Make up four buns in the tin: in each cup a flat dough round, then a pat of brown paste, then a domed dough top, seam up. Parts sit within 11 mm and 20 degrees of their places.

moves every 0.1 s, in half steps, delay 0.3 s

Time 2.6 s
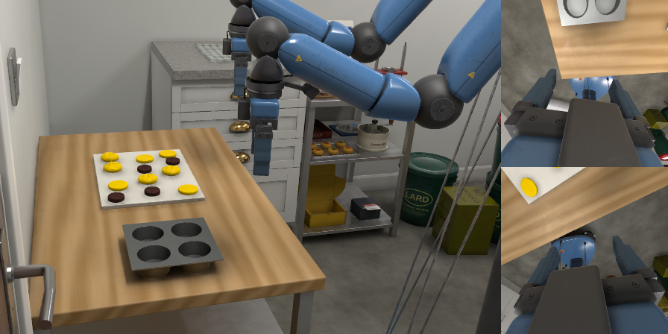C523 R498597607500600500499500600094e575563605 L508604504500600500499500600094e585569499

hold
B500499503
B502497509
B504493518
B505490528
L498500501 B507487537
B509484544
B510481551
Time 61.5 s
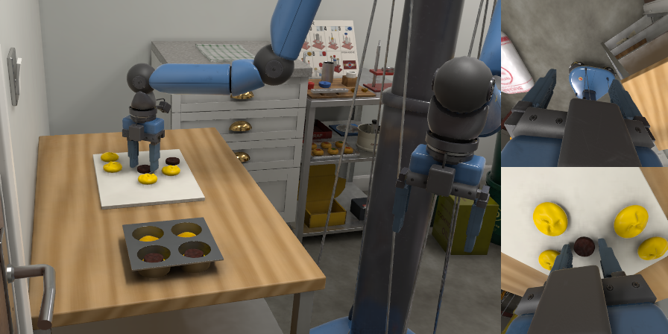C523 R439649596500600500406500534048e518577593 L570604438500600500413500548094e612568502

hold
hold
hold
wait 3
R502498500
hold
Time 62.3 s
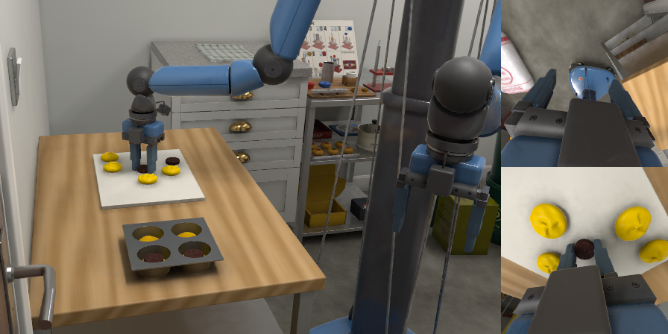C523 R439651596500600500406500534034e518576593 L570604438500600500413500548094e612568502

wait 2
R502482500
R503464497
R505452472
R510448445
R513464419
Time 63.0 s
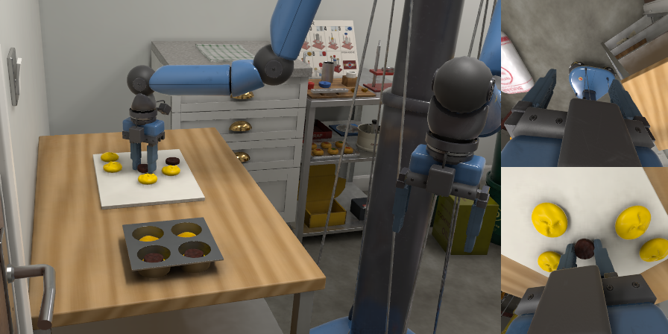C523 R440649596500600500406500534034e518577592 L570604438500600500413500548094e612568502

R515484403
R516496397
R519500395
R519500395
R516500397
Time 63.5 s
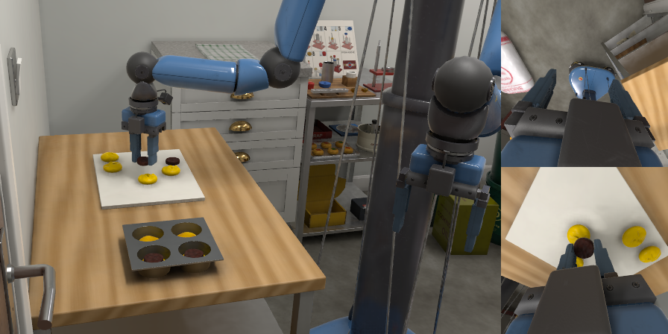C523 R442639580500600500406500534034e522578589 L571604438500600500413500548094e612568502

R516500397
R516498397
R516500397
R515500394
R517498395
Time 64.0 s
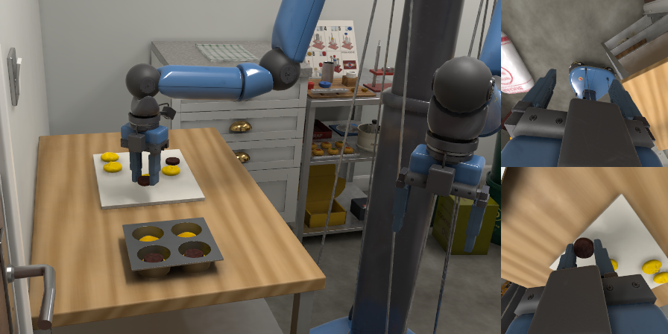C523 R447639550500600501406500535034e521577582 L570604438500600500413500548094e612568502

R518498397
R517500401
R513502408
R511508433
R506514460
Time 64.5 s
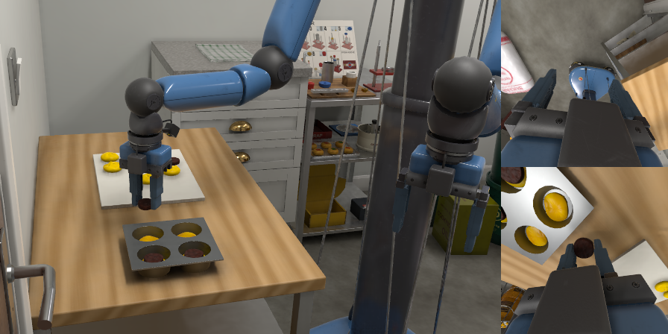C523 R452639521500600501406500535034e515573570 L570604438500600500413500548094e612568502

R502510484
hold
hold
hold
R502512500
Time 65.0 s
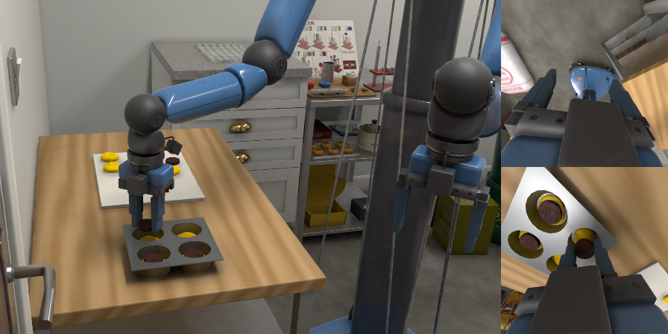C523 R455641505500600500406500535034e511568560 L570604438500600500413500548094e612568502

R502524500500500500514
R500518500
hold
hold
R501498502
